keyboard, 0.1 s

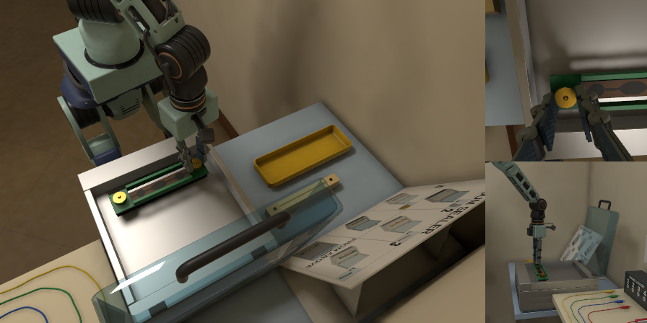R -80 636 463, 0 100 1, -74 1 -67, 25. Base. Camera 805, 3 81 58, 100 -4 0

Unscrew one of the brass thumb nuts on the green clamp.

> x25
